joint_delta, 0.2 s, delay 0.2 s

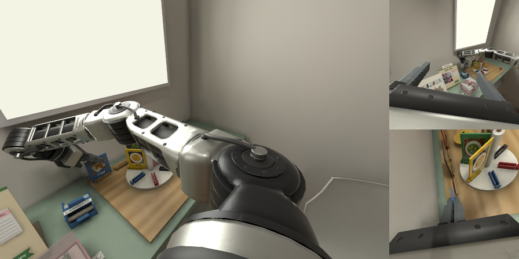R joints 90 26 -106 50 -114 102 129, 565 -381 107, -14 -66 -74, -96 26 -5, 3. L joints 19 58 46 135 -63 74 -11, 304 240 439, 60 -79 -11, -79 -57 -22, 110. Torso joints 332. Base. Head -70 28. Camera 71 -86 473, 29 -83 -47, -94 -33 0

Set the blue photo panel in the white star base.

R547550508601511554525497 B500500500 E501500
